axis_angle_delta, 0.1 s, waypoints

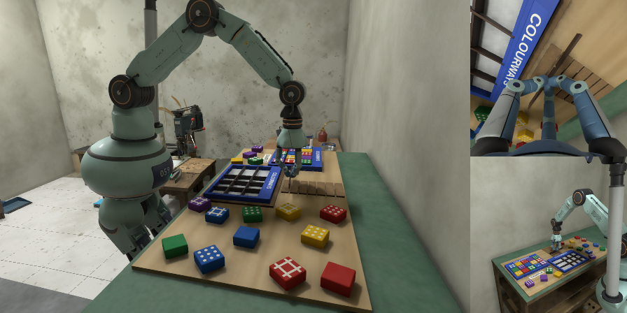R 546 -36 59, -1 0 -100, 100 3 -1, 0, tips 0 -9 146, 5 4 146, -5 4 145. Base. Camera 597 -852 366, -27 92 -29, 96 26 -5

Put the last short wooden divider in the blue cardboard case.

position: -1.7 0.9 0.9; rotation: 0.00 0.00 1.00 10.4; gripper: 2.9; thumb: 0.0 2.5 -1.7; index: -2.7 -1.8 -2.5; middle: 2.8 -1.7 -2.5
base: 0.0 0.0 0.0
